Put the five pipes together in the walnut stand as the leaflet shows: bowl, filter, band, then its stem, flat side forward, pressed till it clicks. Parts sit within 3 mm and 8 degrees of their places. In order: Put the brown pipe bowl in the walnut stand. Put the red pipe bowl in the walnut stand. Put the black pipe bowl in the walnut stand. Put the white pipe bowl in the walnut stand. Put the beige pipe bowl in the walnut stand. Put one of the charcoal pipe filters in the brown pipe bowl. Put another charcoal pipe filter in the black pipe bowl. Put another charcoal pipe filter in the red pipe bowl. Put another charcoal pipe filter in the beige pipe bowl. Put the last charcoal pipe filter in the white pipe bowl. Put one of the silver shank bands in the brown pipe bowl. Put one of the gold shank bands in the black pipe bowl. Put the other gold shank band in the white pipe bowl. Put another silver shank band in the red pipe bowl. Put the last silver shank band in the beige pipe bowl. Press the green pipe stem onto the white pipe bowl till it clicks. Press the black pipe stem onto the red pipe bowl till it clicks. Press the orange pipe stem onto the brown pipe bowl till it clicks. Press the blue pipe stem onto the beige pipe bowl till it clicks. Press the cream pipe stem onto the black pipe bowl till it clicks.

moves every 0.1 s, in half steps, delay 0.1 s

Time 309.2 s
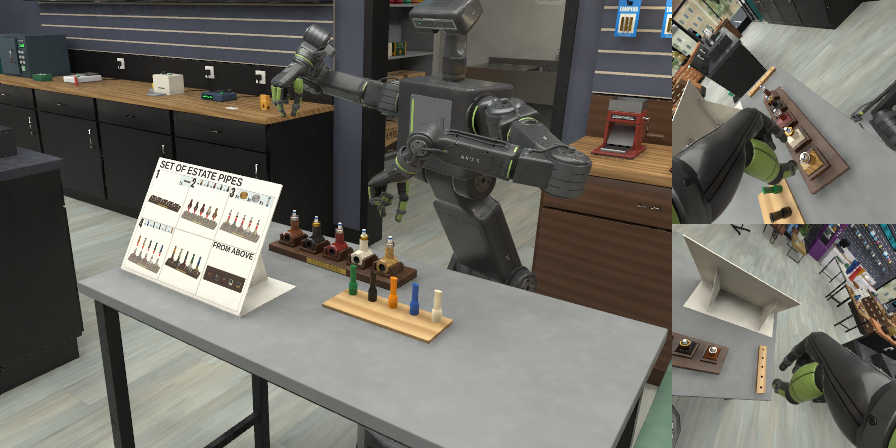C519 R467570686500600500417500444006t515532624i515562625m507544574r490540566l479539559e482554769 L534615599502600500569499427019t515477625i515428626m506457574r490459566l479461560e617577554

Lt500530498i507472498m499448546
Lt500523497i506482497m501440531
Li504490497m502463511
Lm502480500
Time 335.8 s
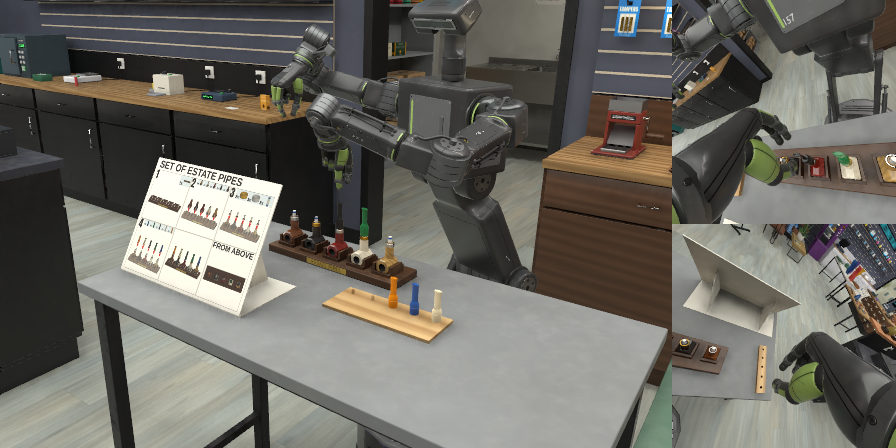C519 R466570687500600500417500444006t515532624i515562625m507544574r490540566l479539559e482554769 L505599620503600503478504403032t515477624i524430625m507430625r490460566l478461560e560575569

L535480429500496500500e545490469
L541516417500496502500
L541540417498496502500
L539550417498496500500
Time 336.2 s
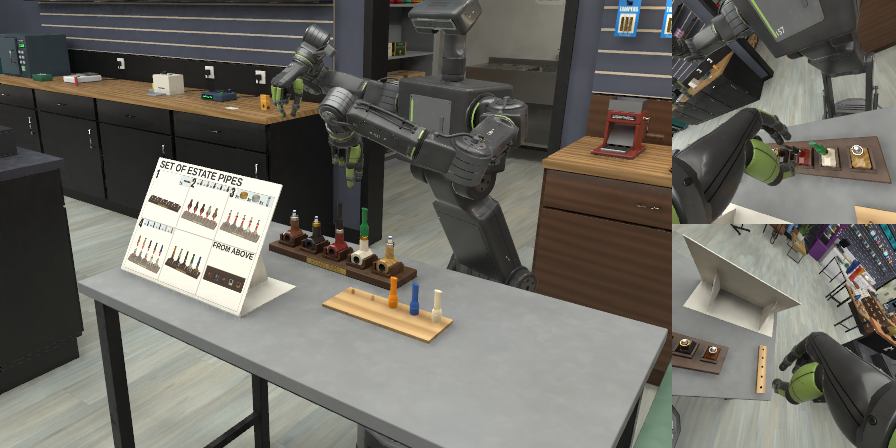C519 R467570687500600500417500444006t515532624i515562625m507544574r490540566l479539559e482554769 L512598604502600503481503402032t515477624i524430625m507430625r490460566l478461560e569573563

L539550419498496500500
L539550421498496500500
L539552419498496500500
L539552417498496500500e550508487
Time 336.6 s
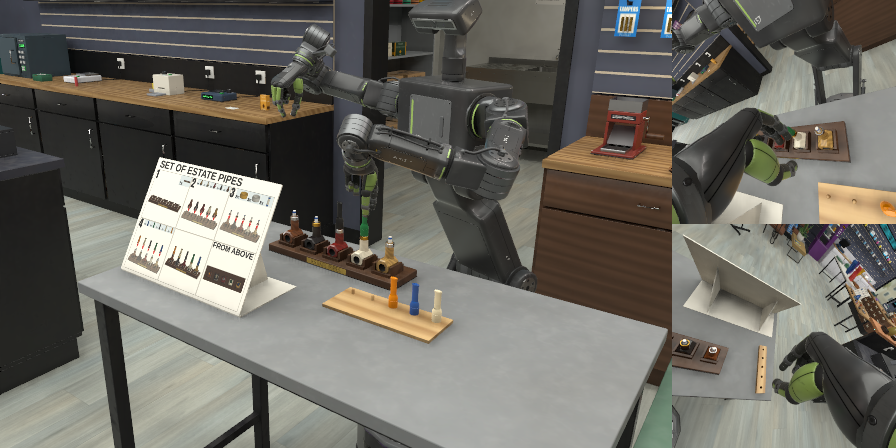C519 R467570687500600500417500444006t515532624i515562625m507544574r490540566l479539559e483554769 L521611584501600502485502401032t515477624i524430625m507430625r490460566l478461560e585580557

L539550419498494502500
L537554421
L535558425498496500500
L531562435498496500500
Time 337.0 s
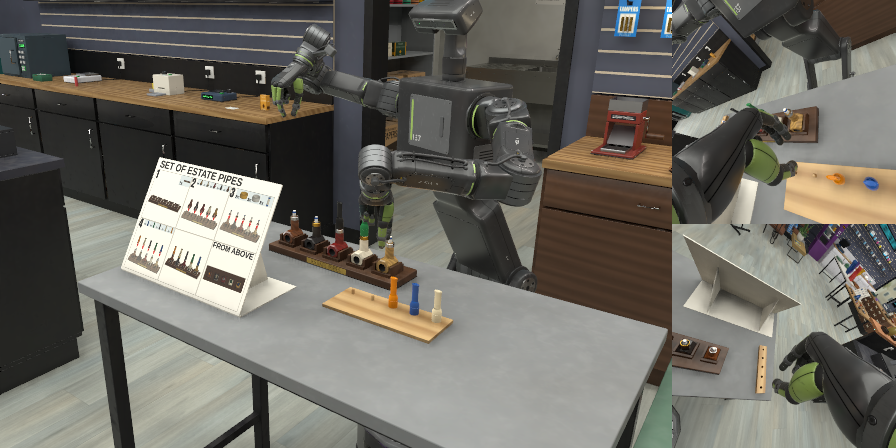C519 R467570686500600500417500444006t515532624i515562625m507544574r490540566l479539559e483554769 L528621568500600502488502401032t515477624i524430625m507430625r490460566l478461560e592581555

L527566446
L519570464498498500500
L512568478
L506552492
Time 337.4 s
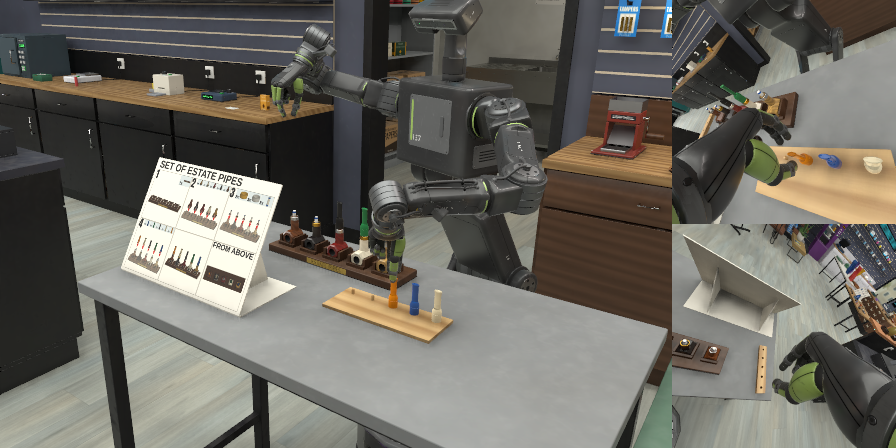C519 R467570686500600500417500444006t515532624i515562625m507544574r490540566l479539559e483554769 L533636558501600501490501400032t515477624i524430625m507430625r490460566l478461560e596586556

L502530500
L502512502
L502502502
hold
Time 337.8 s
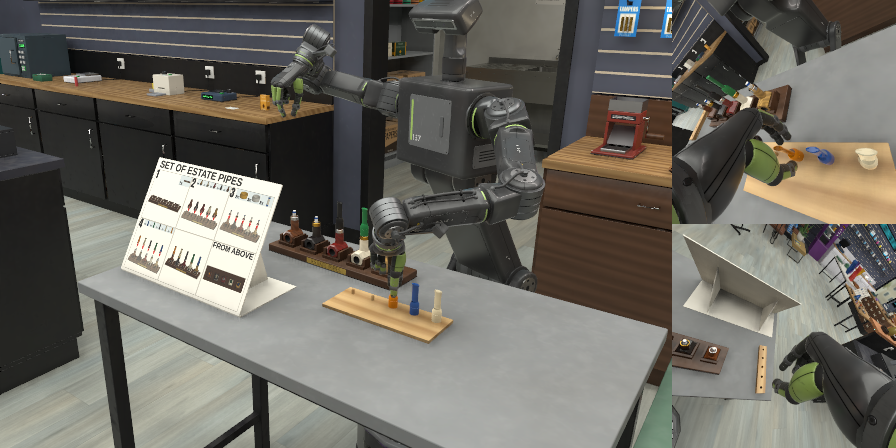C519 R467570686500600500417500444006t515532624i515562625m507544574r490540566l479539559e483554769 L534643557501600501490501400032t515477624i524430625m507430625r490460566l478461560e596589557

hold
hold
hold
L500498502
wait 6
L502502500500500502500
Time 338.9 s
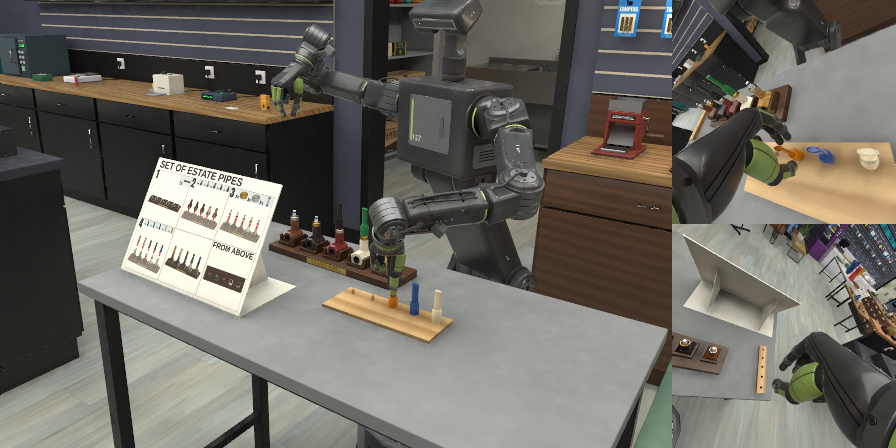C519 R467570686500600500417500444006t515532624i515562625m507544574r490540566l479539559e483554769 L533643557501600501490501400032t515477624i524430625m507430625r490460566l478461560e596589557

L502506498
L502512500
L502520502498502500500e494498500
L502522502e496502502
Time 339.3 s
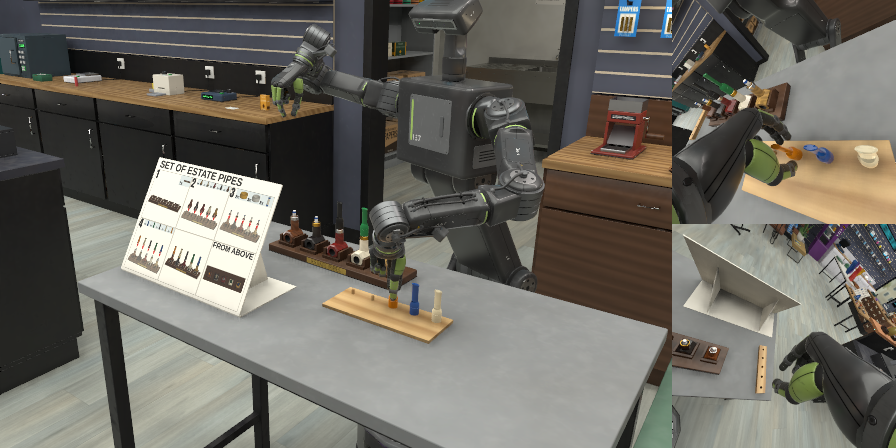C519 R467570686500600500417500444006t515532624i515562625m507544574r490540566l479539559e483554769 L533645557500600501490501401032t515477624i524430625m507430625r490460566l478461560e596589557

L502520500t500497500i500503500m500503500
L502516502t501495500i499502500m500502500l501500499
Lt500497500i500503500m500503500l501500500
L502500500t501494499i499502500m500502500r500500499l501500499
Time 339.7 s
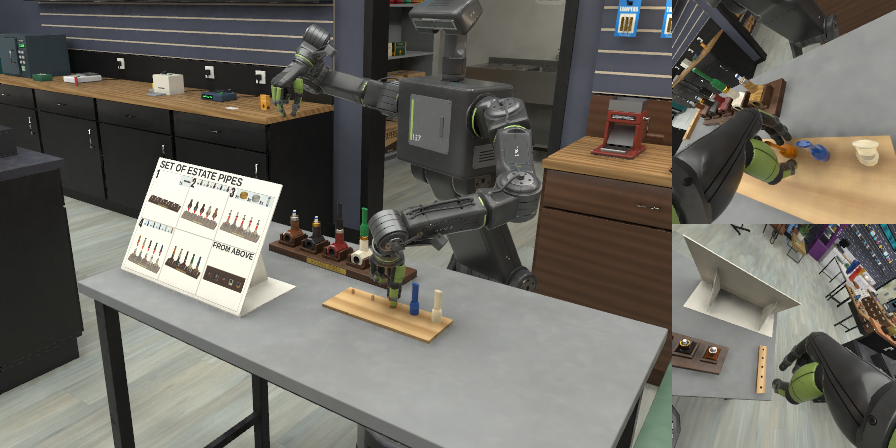C519 R467570686500600500417500444006t515532624i515562625m507544574r490540566l479539559e483554769 L533649557500600500489500401027t515474624i524432625m507432625r490460566l479461559e595590557

Lt500497500i500504500m500504500r500499500l500500501
Lt500498500i500503500m500501500
Lt500495499i500503499m500503499r500500499l500499499
Lt500498500i500503500m500504500r500501500l500499500
Lt500498501i500503501m500504501r500501500
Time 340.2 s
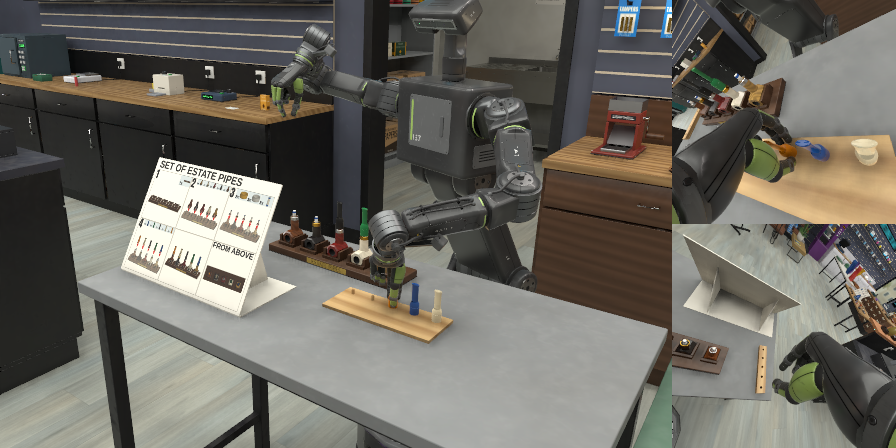C519 R467570686500600500417500444006t515532624i515562625m507544574r490540566l479539559e483554769 L534649557500600500489500401020t515470624i524436625m507435625r490459566l479461560e595590557

Lt499502501i500502501r500500501l500500501
Lt500503500i500504500m500498500
Lt500494498m499503498r500499499l501500499
Lt501484496i499507498m499508497r500500497l501500497
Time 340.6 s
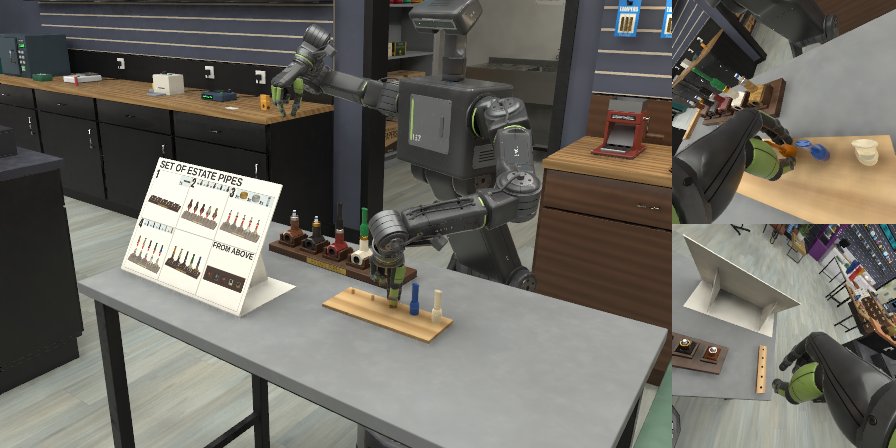C519 R467570686500600500417500444006t515532624i515562625m507544574r490540566l479539559e483554769 L533649557500600500489500401017t515470624i524438626m507438625r490460566l478461560e595590557

Lt502480495i499508497m499510497
Lt501487497i499506498m500507498r500500497
L502496502t501487496i499507497m500508497r500500497l500500498
L502484502l501500498
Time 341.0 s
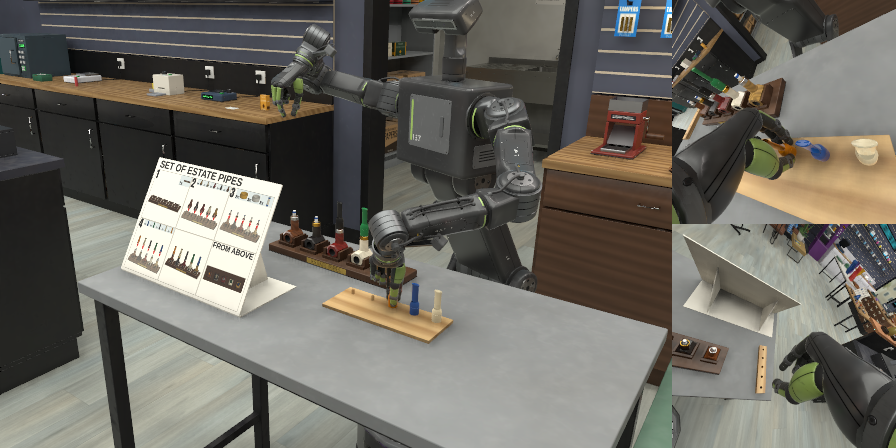C519 R467570686500600500417500444006t515532624i515562625m507544574r490540566l479539559e483554769 L533649557500600500489500401011t516466624i524441625m506439625r490460563l479460557e595590557

L502468502t501486495r500500497l501500498
L500450502m500509497r500500497l500499498
L498436506t501485495l500500498
L490432516i498507498m500509496r500499497l500500498
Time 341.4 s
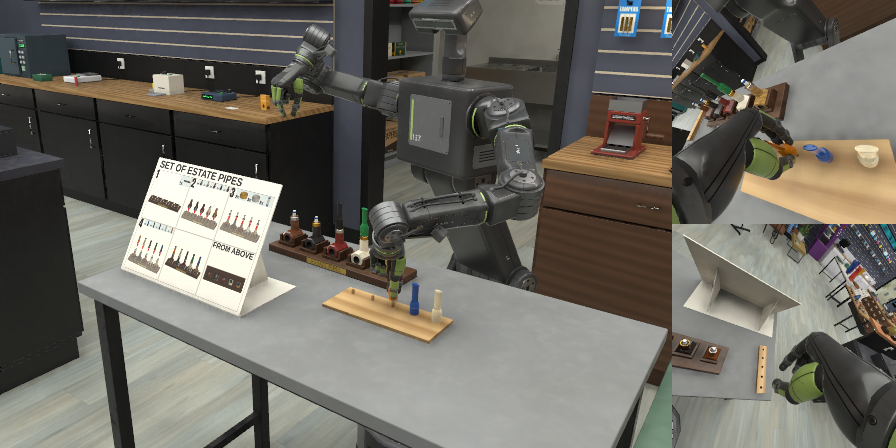C519 R467570686500600500417500444006t515532624i515562625m507544574r490540566l479539559e483554769 L533642557500600500489500401011t516466624i524441625m506439625r490460560l479460554e596587556

L477432532502502500500t501484495l500499498
L461440551502504500500l500499498e466482501
L451448565500506500500t501483494i499508497m499509496r499499499e454484505
L445458575500506500500l500499499e444492511
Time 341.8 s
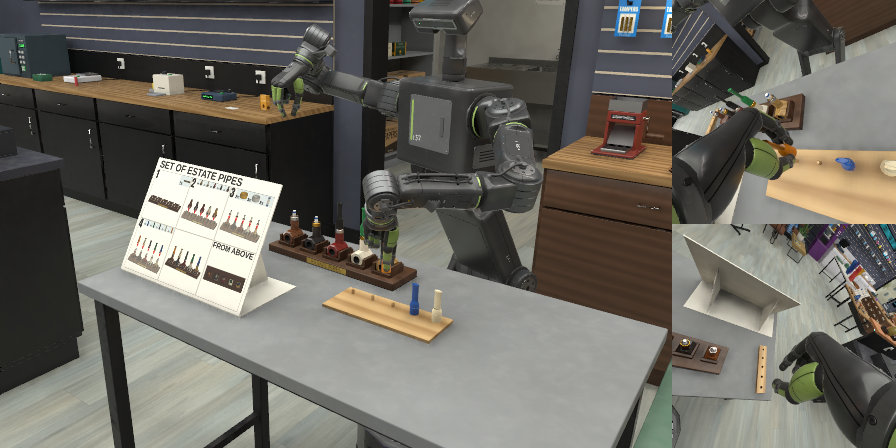C519 R467570686500600500417500444006t515532624i515562625m507544574r490540566l479539559e482554769 L527628566500600500487500401011t516467624i523441625m506439625r490459557l478459552e590583556

L443464577500506498500e438494517
L441466577500506500500t501482494m500510496r500498499e434494521
L441466579500506500500i498508497e432490525
L445468577502504500500t501482493m500510495
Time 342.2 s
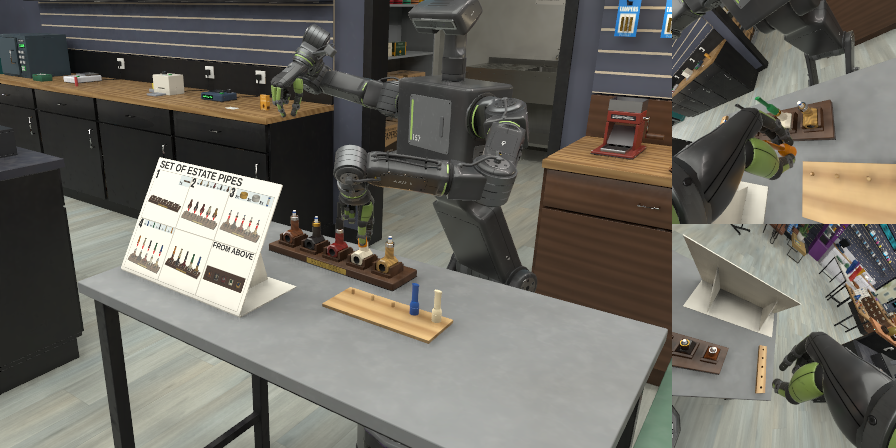C519 R466570687500600500417500444006t515532624i515562625m507544574r490540566l479539559e482554769 L515621580500600500483500401011t516466624i524441625m506439625r490458557l478458551e580582559

L445466577502504500500t501481493
L445464577500504500500
L447464577500504500500
L449464579
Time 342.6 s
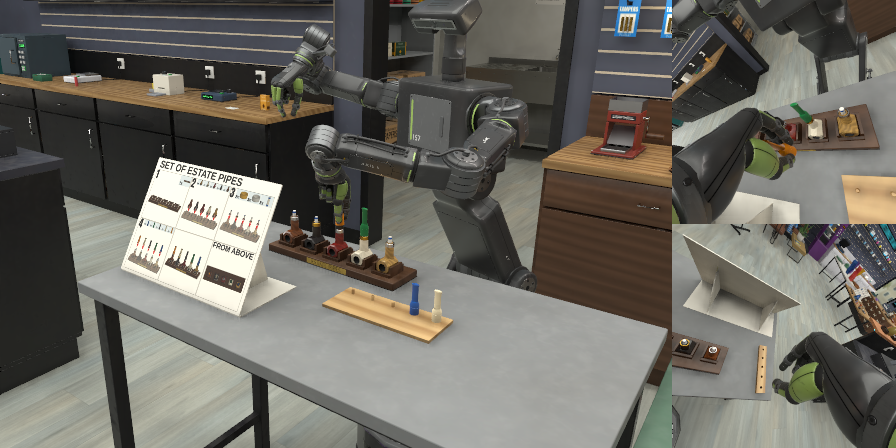C519 R466570687500600500417500444006t515532624i515562625m507544574r490540566l479539559e483554769 L502614597501600500480501402010t516466624i524441625m506439625r490457556l478458551e565580566

L451462579e441474545
L453460579e443472549
L455458579502498502500e447472551
L459458579502496502500
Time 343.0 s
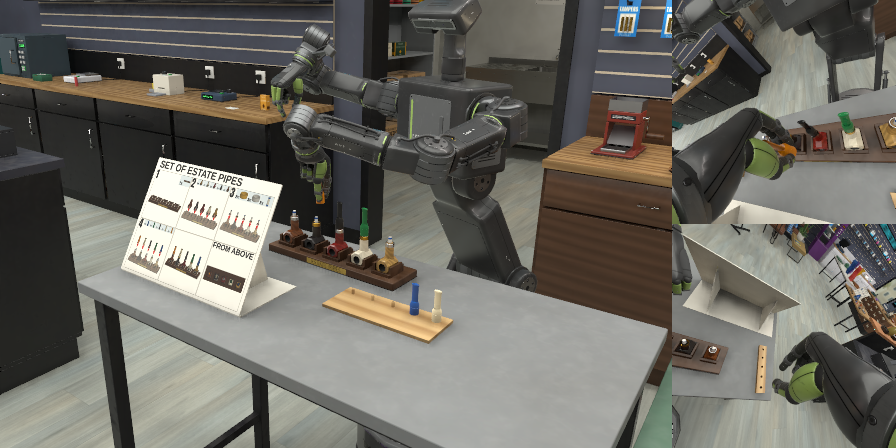C519 R466570687500600500417500444006t515532624i515562625m507544574r490540566l479539559e483554769 L490606615502600501479501402010t516466624i524441625m506439625r490457556l478458551e551575577

L459456581500494502500
L459462583500492502500
L463472583502492502500e461466557
L469504573502494502500e473474546
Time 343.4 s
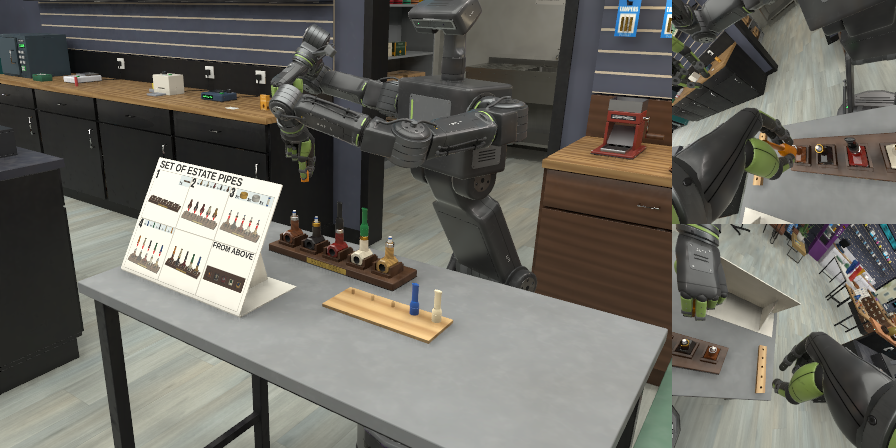C519 R466570687500600500417500444006t515532624i515562625m507544574r490540566l479539559e482554769 L480598633501600501483501402010t516466624i524441625m506439625r490457556l478458551e540569589

L473538558500496502500e479488538
L483564536500496502500e490504522
L492574520t500482493m500511495e498514510
L500578508e500522504
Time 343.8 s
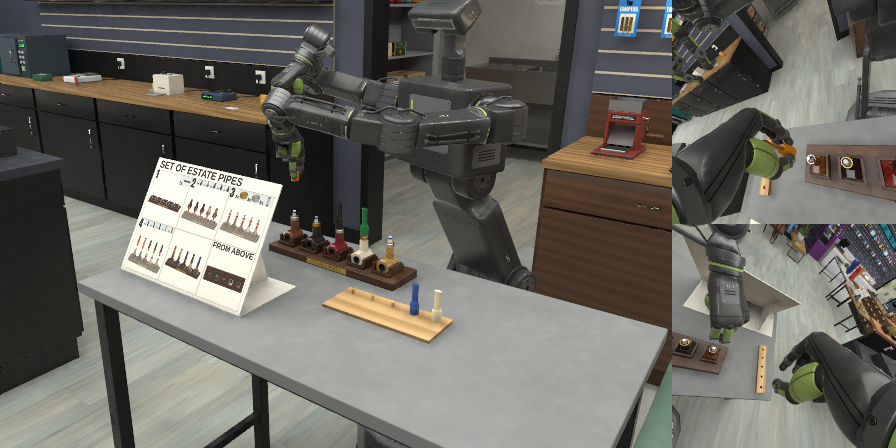C519 R466570687500600500417500444006t515532624i515562625m507544574r490540566l479539559e482554769 L473607646501600501487501401010t516466624i524441625m506439625r490457556l478458551e536566597

L502572502e502528504
L504552500
L504532500
L504512500
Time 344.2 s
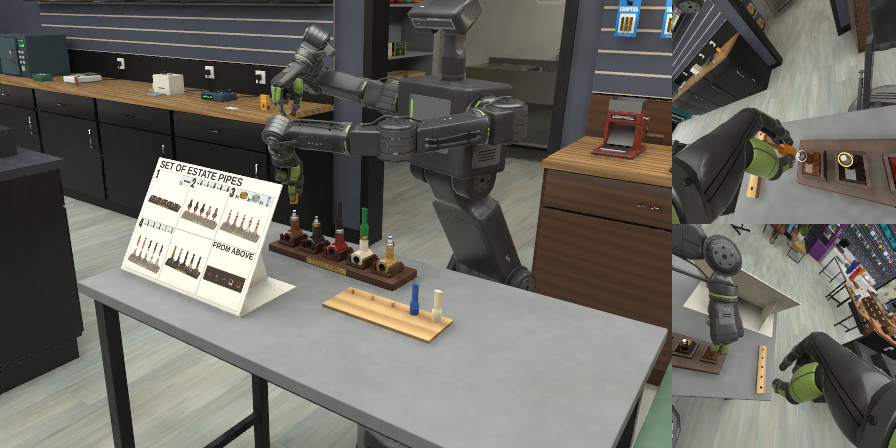C519 R466570687500600500417500444006t515532624i515562625m507544574r490540566l479539559e482554769 L473620647500600502487502401011t515466624i524441625m507439625r490457556l478458551e536571598

hold
L504498498
hold
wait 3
L506498498
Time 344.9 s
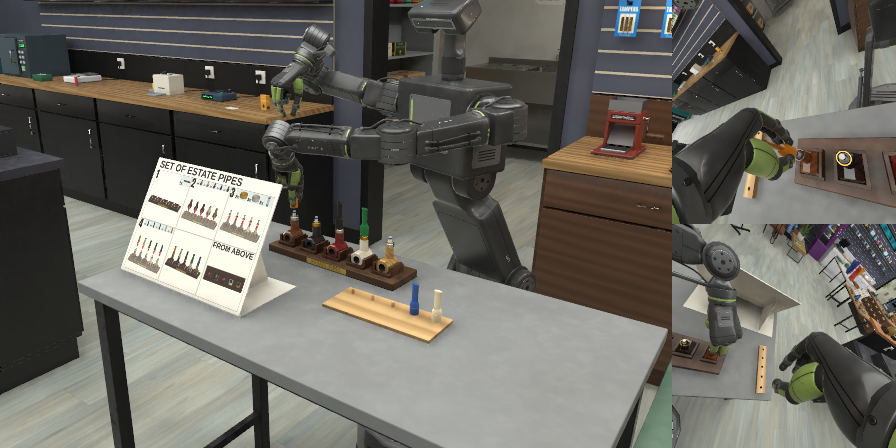C519 R466570687500600500417500444006t515532624i515562625m507544574r490540566l479539559e482554769 L473622647500600502487502401011t515466624i524441625m507439625r490457556l478458551e536572598

hold
Lt500481493i498507498
hold
hold
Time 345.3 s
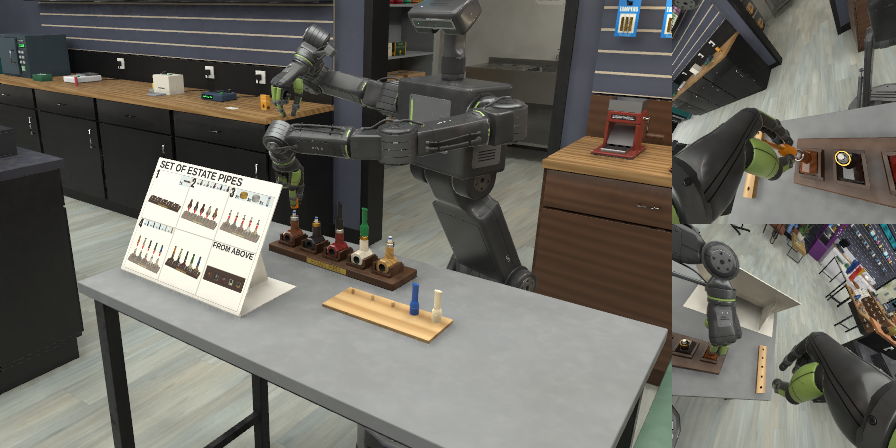C519 R466570687500600500417500444006t515532624i515562625m507544574r490540566l479539559e482554769 L473622647500600502487502401011t515466624i524441625m507439625r490457556l478458551e536572597

hold
hold
hold
L504500500502502500500
L504502500502506500500
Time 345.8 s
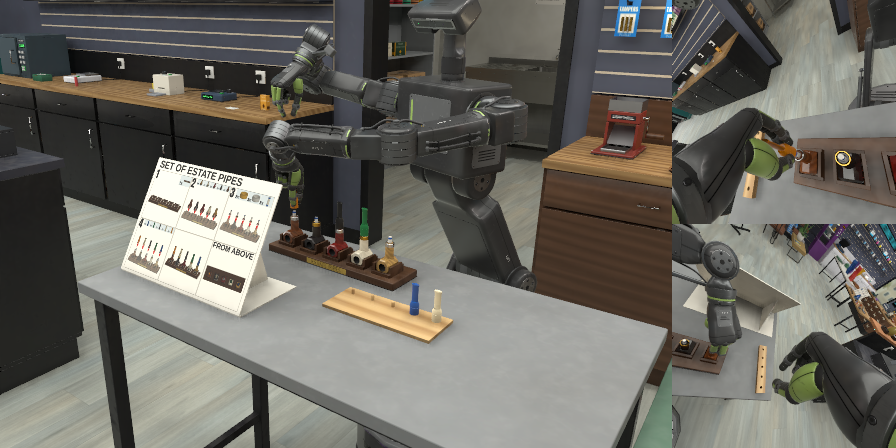C519 R466570687500600500417500444006t515532624i515562625m507544574r490540566l479539559e482554769 L473622647500600502487502401011t515466624i523441625m507439625r490457556l478458551e536572597

L504506500
L502508500
L502510500
L504512500
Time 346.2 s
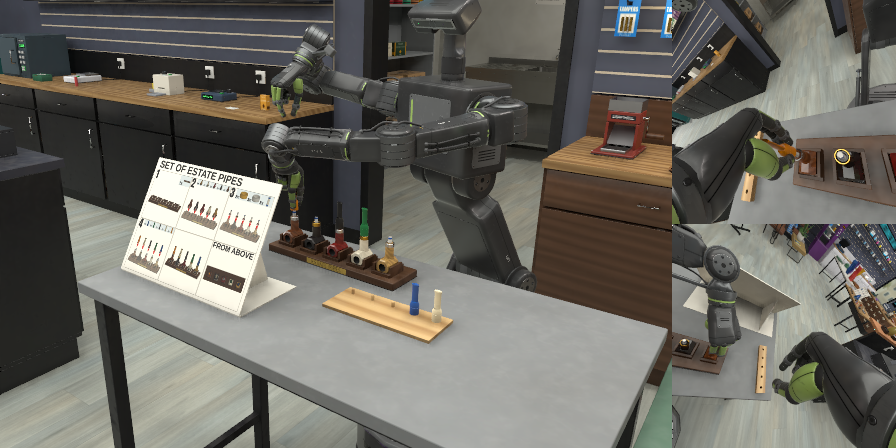C519 R466570687500600500417500444006t515532624i515562625m507544574r490540566l479539559e482554769 L473624647501600503484503401011t515466624i523441625m507439625r490457556l478458551e536573598

L504514500
L504514500
L504508500
L504504498
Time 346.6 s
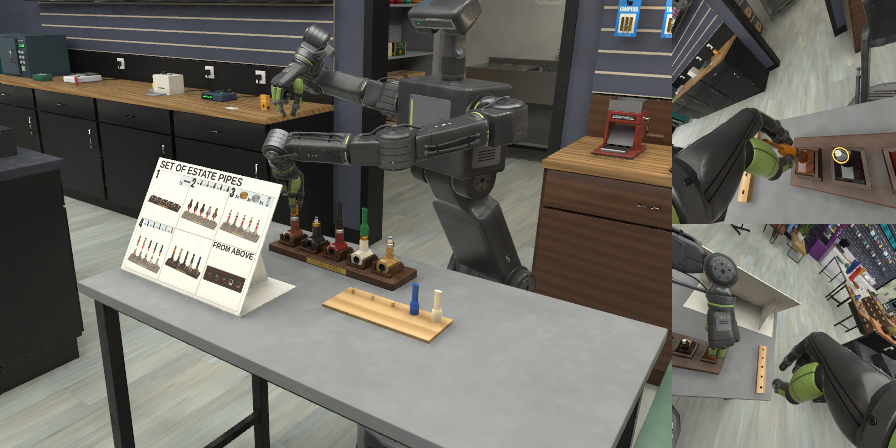C519 R466570687500600500417500444006t515532624i515562625m507544574r490540566l479539559e482554769 L473627647501600503484503401011t515466624i523441625m507439625r490457556l478458551e536575599

L504502498
L504504500
L504506500
L504506500
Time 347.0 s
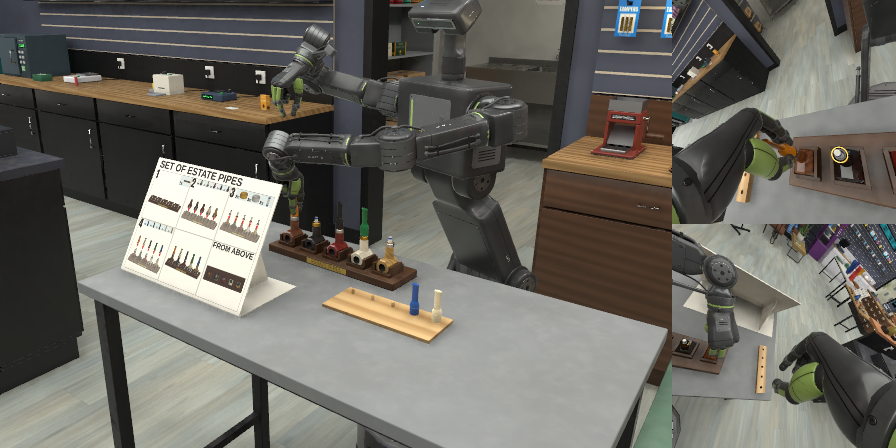C519 R467570687500600500417500444006t515532624i515562625m507544574r490540566l479539559e482554769 L473628647500600503484503401011t515466624i523441625m507439625r490457556l478458551e536576599

L502506498
hold
L504500500
L504494498t502481494m499512495
L504492498
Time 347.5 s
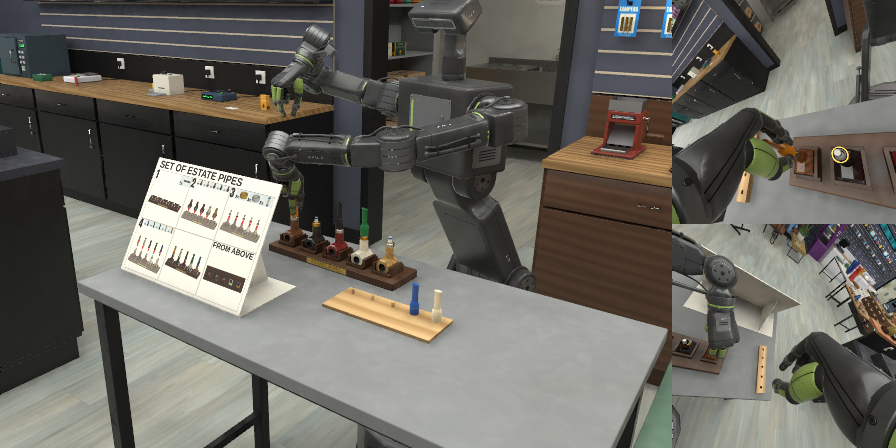C519 R467570687500600500417500444006t515532624i515562625m507544574r490540566l479539559e482554769 L473628647500600503484503401011t515466624i523441625m507439625r490457556l478458551e536576599

L504488500
hold
L504494500
hold
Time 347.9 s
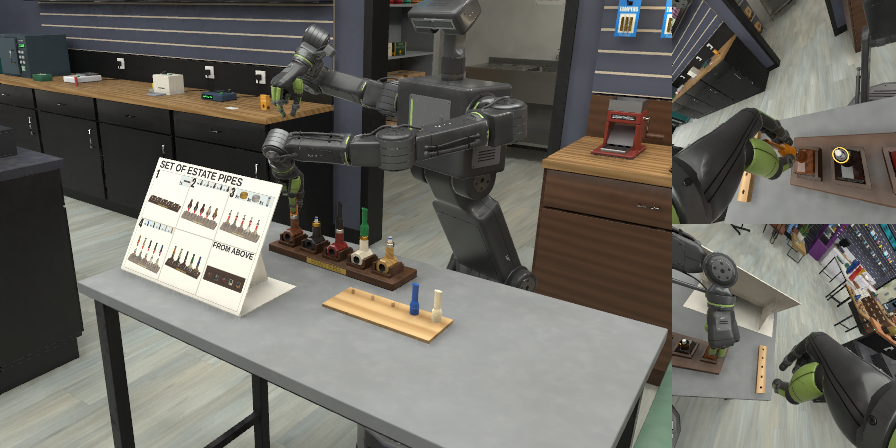C519 R466570687500600500417500444006t515532624i515562625m507544574r490540566l479539559e482554769 L473627647500600503484503401011t515466624i523441625m506439625r490457556l478458551e536575598

hold
L504502500
L504504500t501486495i499505498m500509496
Lt500495499i500502500m500503499
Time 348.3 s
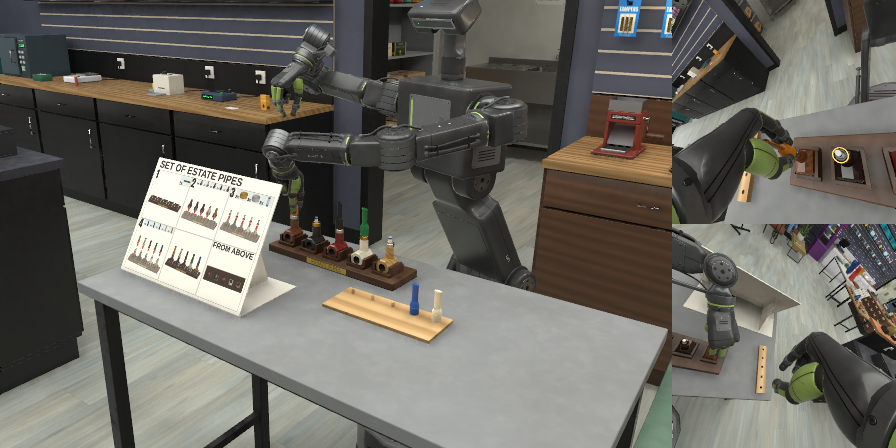C519 R466570687500600500417500444006t515532624i515562625m507544574r490540566l479539559e482554769 L473627647500600503484503401011t515466624i523441625m506439625r490457556l478458551e536575599

Lt500501500i500499500m500499500
L504498500t500503500i500497500m500497500
Lt500505500i500495500m500495500
Lt500506500i500493500m500494500r500500503l501502502
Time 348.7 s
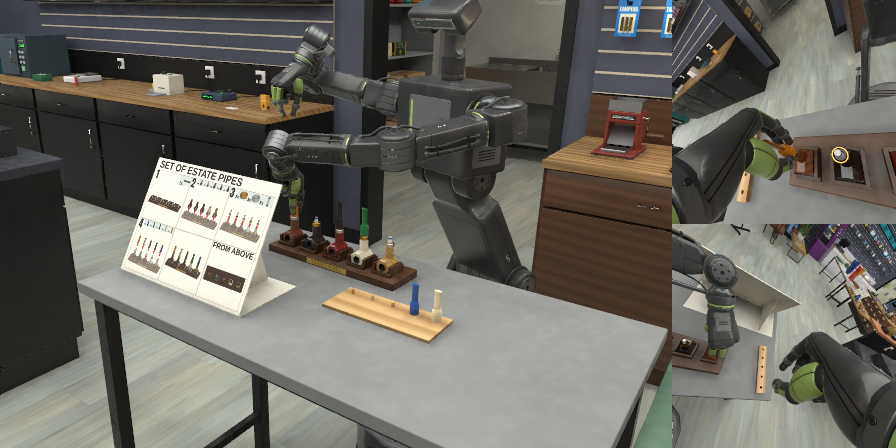C519 R466570687500600500417500444006t515532624i515562625m507544574r490540566l479539559e482554769 L473628647500600503484503401016t515469624i524439625m506437625r490457556l478458551e536576599

Lr500501504l500501503
Lm500499500r500502507l501502506
Li500499500l500501505
Lr500500504l500501502
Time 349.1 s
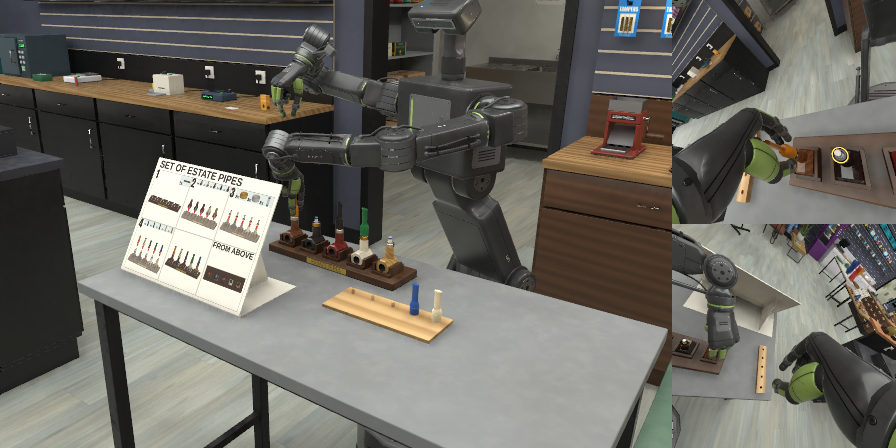C519 R466570687500600500417500444006t515532624i515562625m507544574r490540566l479539559e482554769 L473628647500600503484503401026t515474624i524433625m506432625r490459561l479460555e536576599

Lr500500502l500500502
Lr500500502
hold
L504494498t500503500i500497500m500496500l500500501
L504470498r500501501e494482502
L502442498i500497500l501500501e496466500
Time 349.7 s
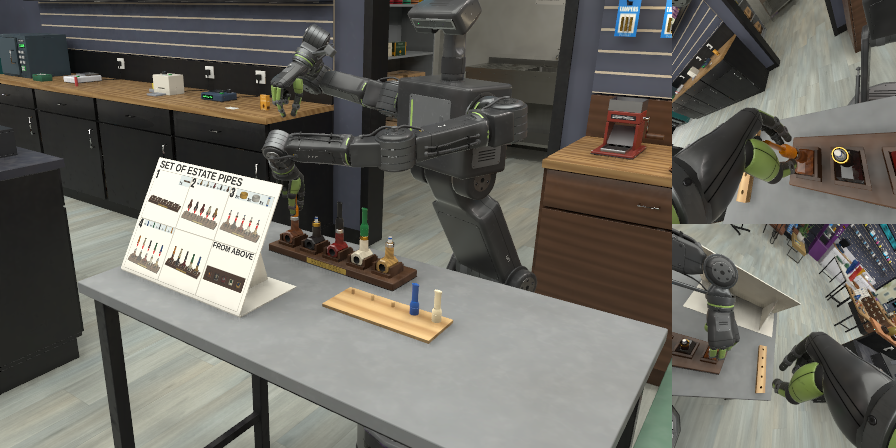C519 R466570687500600500417500444006t515532624i515562625m507544574r490540566l479539559e482554769 L473627647500600503484503401027t515475624i524432625m506432625r490459565l478461558e536576599

L504428498e494458500
L504424498
L506424496
L508424494
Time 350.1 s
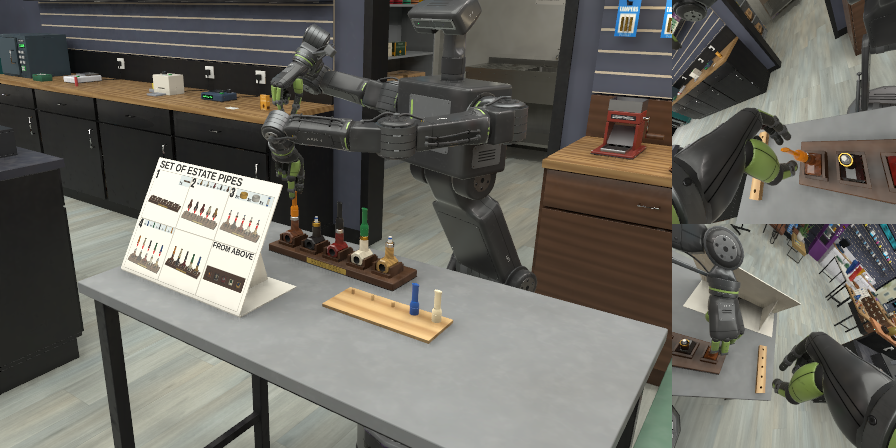C519 R466570687500600500417500444006t515532624i515562625m507544574r490540566l479539559e482554769 L473613647500600502484502401033t515477624i524429625m506429625r490460566l479461559e536567597

L512422486
L518424476
L533436457e525466462
L547456439500498498500e537476443
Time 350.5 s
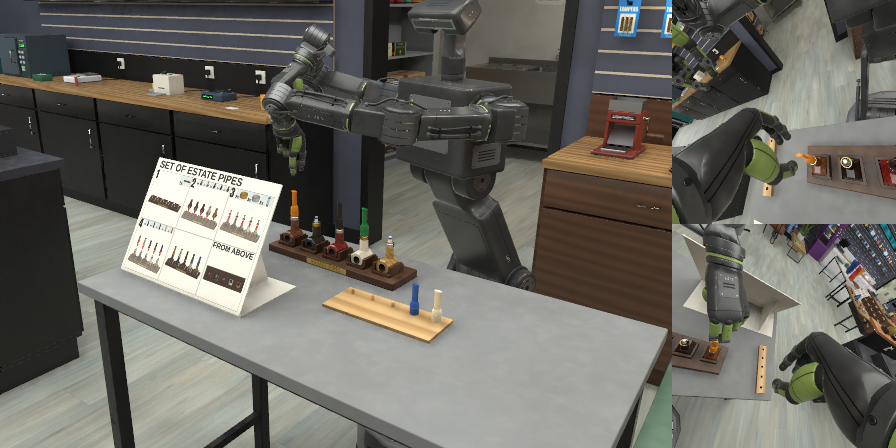C519 R466570687500600500417500444006t515532624i515562625m507544574r490540566l479539559e482554769 L475597644500600502484502401033t515477624i524429625m506429625r490460566l479461559e537560595

L557490425e547498431
L561518421e555518427
L561532419e559526431
L561530419500498500500e563524435
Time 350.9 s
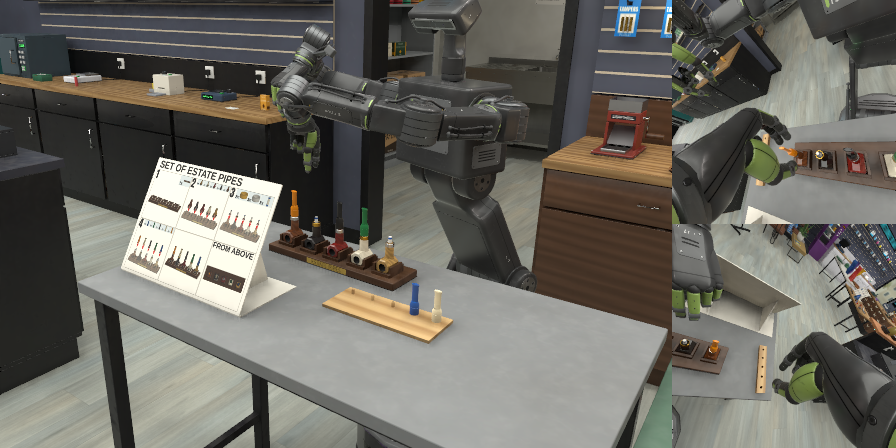C519 R467570687500600500417500444006t515532624i515562625m507544574r490540566l479539559e482554769 L486594629501600502485502401033t515477624i524429625m506429625r490460566l479461559e548558580

L561534421e563524443
L561532421e563524449
L561532421e563522455
L559530419500498500500e569516459
